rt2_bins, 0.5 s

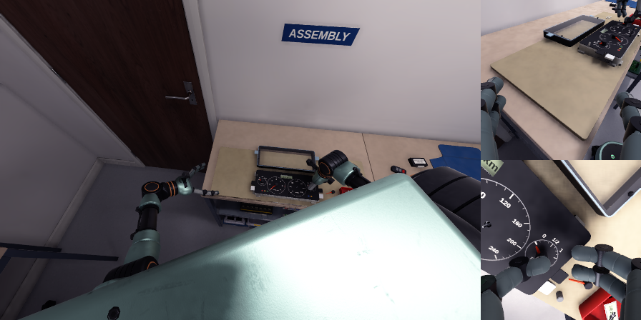R 303 -456 54, 5 -14 -99, 35 -92 15, 21, tips 0 -20 131, 12 19 131, -12 18 131. L 478 -4 78, 15 -89 -42, -99 -16 0, 126, tips 0 75 145, 12 -74 147, -12 -74 147. Base. Head -20 60. Camera 114 -22 828, 47 -17 -87, -34 -94 0

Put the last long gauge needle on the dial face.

0 106 99 142 137 135 194 210 128 132 124 128 128 128 128 128 128 128 127 128 128 128 128 0 128 128 128 128 128 128 128 128 128 128 128 128 128 128
